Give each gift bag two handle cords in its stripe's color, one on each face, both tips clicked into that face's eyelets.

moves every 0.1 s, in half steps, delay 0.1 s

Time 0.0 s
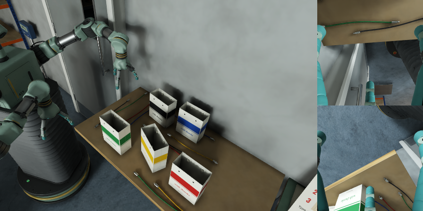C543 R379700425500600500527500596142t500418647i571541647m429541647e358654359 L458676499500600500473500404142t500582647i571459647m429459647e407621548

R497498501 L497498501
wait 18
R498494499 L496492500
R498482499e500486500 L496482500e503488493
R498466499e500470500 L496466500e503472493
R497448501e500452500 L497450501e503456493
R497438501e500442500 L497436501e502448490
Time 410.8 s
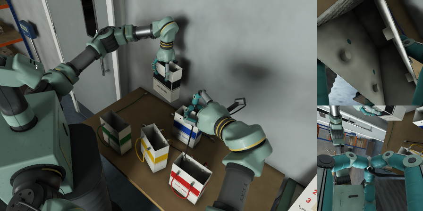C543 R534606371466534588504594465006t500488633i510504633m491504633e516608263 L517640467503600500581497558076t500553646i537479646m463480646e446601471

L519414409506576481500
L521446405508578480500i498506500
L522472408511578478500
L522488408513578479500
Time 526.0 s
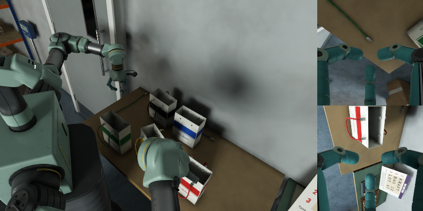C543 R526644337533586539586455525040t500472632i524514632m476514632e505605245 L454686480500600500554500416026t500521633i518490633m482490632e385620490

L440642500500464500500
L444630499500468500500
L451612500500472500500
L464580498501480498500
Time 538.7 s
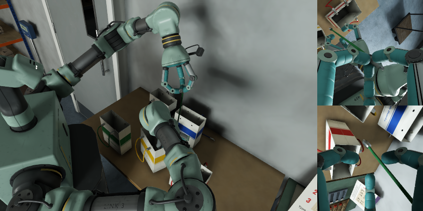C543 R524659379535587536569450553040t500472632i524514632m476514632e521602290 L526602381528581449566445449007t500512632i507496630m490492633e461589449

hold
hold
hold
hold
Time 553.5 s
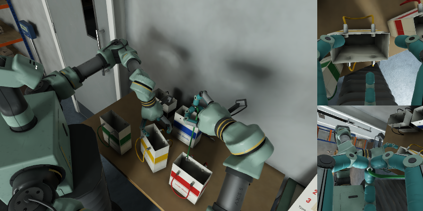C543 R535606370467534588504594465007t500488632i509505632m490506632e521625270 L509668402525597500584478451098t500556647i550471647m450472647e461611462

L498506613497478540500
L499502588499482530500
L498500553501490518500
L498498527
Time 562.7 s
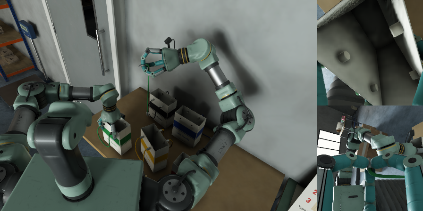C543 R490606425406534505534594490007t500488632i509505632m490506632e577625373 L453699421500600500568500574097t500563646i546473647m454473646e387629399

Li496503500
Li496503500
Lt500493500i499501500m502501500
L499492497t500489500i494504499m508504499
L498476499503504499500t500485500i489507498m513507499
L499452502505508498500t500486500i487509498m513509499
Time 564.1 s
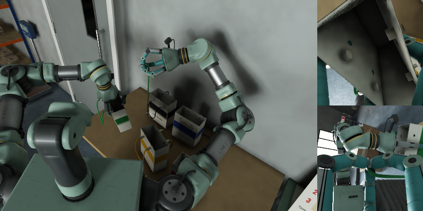C543 R490606425406534505534594490007t500488632i509505632m490506632e577625373 L455663431512596524592481533076t500554647i534479646m463478646e381607394

L504348532535546503500
L506352522526534504500
L513364512516520502500
L523380503
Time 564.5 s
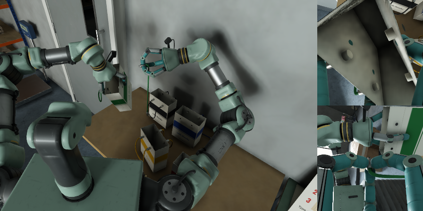C543 R490606425406534505534594490007t500488632i509505632m490506632e577625373 L456637438520590539598478500074t500553647i535480646m464479646e379593389

L538406496
L550426494
L552448495
L543464494
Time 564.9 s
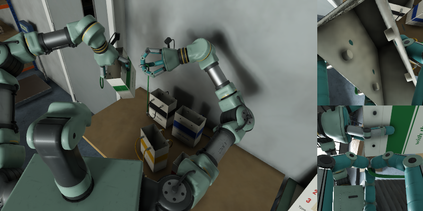C543 R490606425406534505534594490007t500488632i509505632m490506632e577625373 L462619438521589541598479495074t500553647i534480646m464479646e387583386

L527476496
L512486496t500489499m503506499
L503492497501500498500
hold
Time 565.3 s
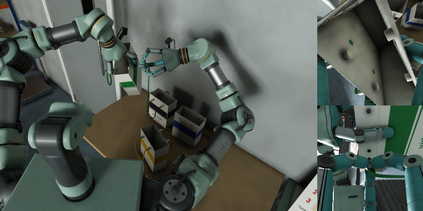C543 R490606425406534505534594490007t500488632i509505632m490506632e577625373 L469615438521589541598479495073t500553647i534480646m464479646e394580385

L497498497
Rt500518486m523488479
hold
hold
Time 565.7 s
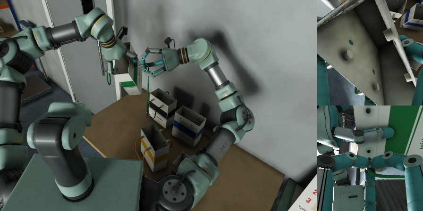C543 R490606425406534505534594490007t500488632i509505632m490506632e577625373 L469615438522589541598478495073t500552647i534480646m464479646e394580385

hold
hold
Ri477487478 L495496496
hold
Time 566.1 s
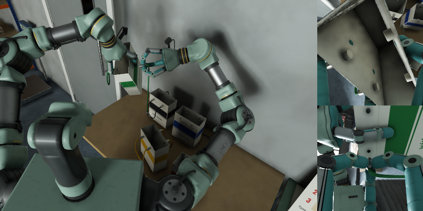C543 R490606425406534505534594490006t500489633i509505632m490506632e577625373 L469615438522589541598478495073t500552647i534480646m464480646e394580385

hold
L497498497
hold
hold
hold
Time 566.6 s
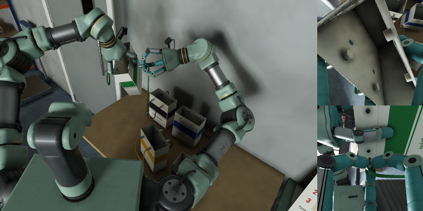C543 R490606425406534505534594490006t500489633i509505632m490506632e577625373 L469615438522589541598478495073t500552647i534480646m464480646e393580385

hold
hold
hold
hold
hold
Lt500489499i497507499m502505499
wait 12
R493498495
R489500496501502503500
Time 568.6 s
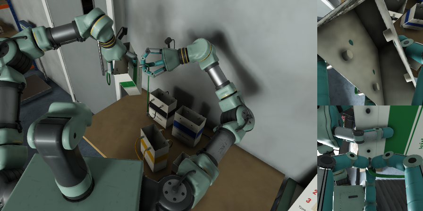C543 R490606425406534505534594490006t500489633i510505632m490506632e577625373 L469615438522589541598478495073t500552647i534480646m464480646e393580385

R480504496501504507500
R475506497503504510500
R475506497503504510500
R477504497501504507500
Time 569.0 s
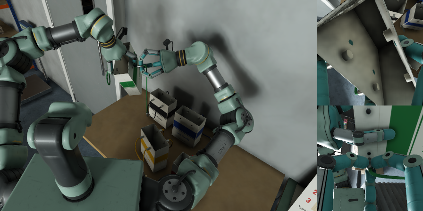C543 R487607425405531507530595490006t500489633i510505632m490506632e577627373 L469615438522589541598478495073t500552647i534480646m464480646e393580385

R480502496500502504500
R484502498
R486502497t500517486i477488478m522486478
R488500497
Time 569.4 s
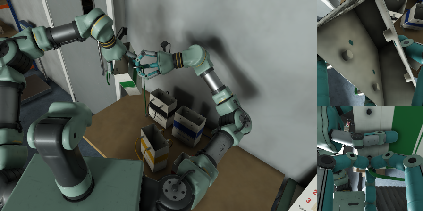C543 R485608425404528508527596490006t500489633i510505632m490506632e576630373 L469615438522589541598478495073t500552647i534480646m464480646e393580385

R490500498
R493498497
hold
hold
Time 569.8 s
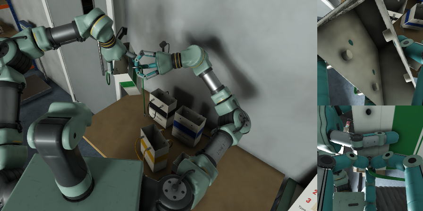C543 R484608426404528508527596490006t500489633i509505632m490506632e576630374 L469615438522589541598478495073t500551646i535480646m464479646e393580385

hold
R493498497
R490498498 L498496495500498500500
R484500498 L496498494499496497500
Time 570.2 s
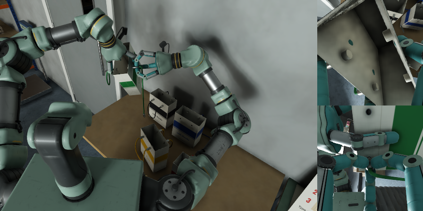C543 R483608425404528508527596490006t500489633i509505632m490506632e576630374 L469615438522589541598478495073t500551646i535480646m464479646e393580385

R479502498 L494498493499492497500
R475504498 L494498493498492495500i495507499
R470504499 L497498492498492495500
R470504499 L497498490498492495500i494508498m501509499
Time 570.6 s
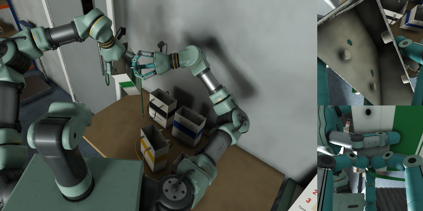C543 R481609426404528508527596490007t500489632i509505632m490506632e575630375 L468615438522589541597477499073t500549646i536479647m465476646e393580385

R468506498 L499498491497490497500
R468506498 L502496490499492497500
R470506499 L506496491499494497500i494509498m501512499
R477504499 L506494491
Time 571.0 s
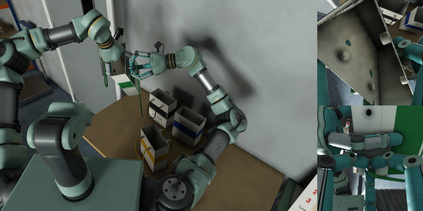C543 R478609426404528508527596490007t500489632i509505632m489506632e573630376 L467616437522589541597474503074t500548646i536477646m465474646e391581386

Lt500496500i492507498m506510499
R479504498500500500500
hold
hold
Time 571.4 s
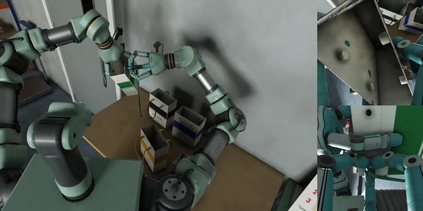C543 R477609426404528508527596490007t500489632i509505632m489506632e573630376 L466616437523588541596474503074t500547646i536475646m466471646e390582386

hold
hold
Li491510498
hold
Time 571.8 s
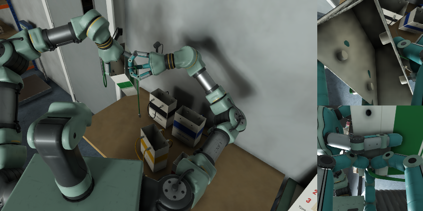C543 R477609426404528508527596490007t500489632i509505632m489506632e573630376 L466616437523588541596474503075t500547647i536474646m466470646e390582386

hold
hold
R482502497
R479504498
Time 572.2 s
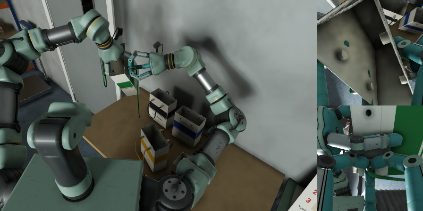C543 R477610426404528508527596490007t500489632i509505632m489506632e573630376 L466616437523588541596474503075t500547647i536474646m466470646e390582386

R475504497
R475504498
R475504497
hold
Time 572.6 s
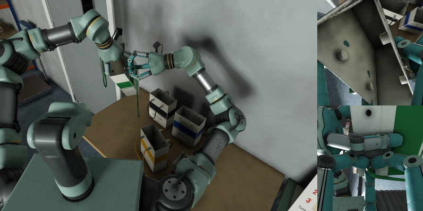C543 R477610426404528508527596490007t500489632i509505631m489506632e573630376 L466616438523588541596473503076t500547647i537474646m467470646e390582386

R480504496
R486502497
R495500496 L514492493501498503500
R507496494 L514492493500500504500
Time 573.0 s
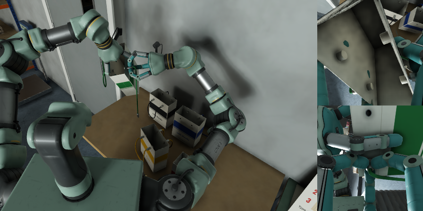C543 R477610426404528508527596490007t500489632i509505631m489506632e573630376 L466616437523588541596473503076t500547647i537474646m467470646e390582386

R515494495
R521492496 L509492495501500503500t500495499m504512499
R519494497 L504494495501500503500i493508498m505509499
R512494496 Lt500492499m505507499
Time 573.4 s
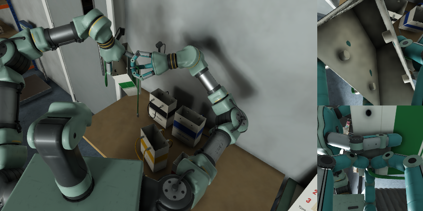C543 R480609426404528508527596490007t500489632i509505632m489506632e574630375 L468615437522589541597475501074t500551646i534477646m466475646e392581386

R506496496 Li496506499
hold
hold
Lm505503499
